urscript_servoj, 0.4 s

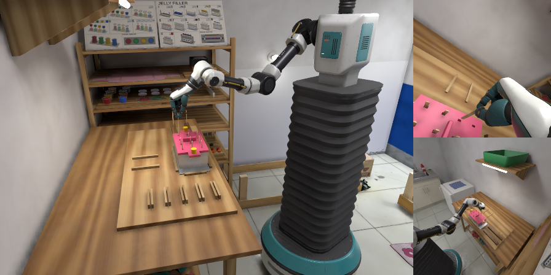R joints 44 5 64 -15 -71 30, 661 -326 224, 7 -1 -100, 85 -52 7, 0, tips 15 42 125, 17 54 126, 7 45 63, -10 43 56, -21 41 52. Torso joints 455. Base. Camera 1268 723 630, -54 -74 -39, -81 59 -2
servoj([0.7603, 0.0807, 1.1226, -0.2672, -1.2393, 0.5225])
rq_move(255)
set_thumb([0.015, 0.042, 0.125])
set_index([0.017, 0.054, 0.126])
set_middle([0.007, 0.045, 0.063])
set_ring([-0.010, 0.043, 0.056])
set_little([-0.021, 0.041, 0.052])
set_torso([0.455])
set_base([0.000, 0.000, 0.0000])

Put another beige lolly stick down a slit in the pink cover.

servoj([0.7352, 0.0766, 1.1075, -0.2684, -1.1947, 0.5173])
rq_move(254)
set_thumb([0.017, 0.050, 0.122])
set_index([0.018, 0.045, 0.122])
set_base([0.000, 0.000, -0.0002])
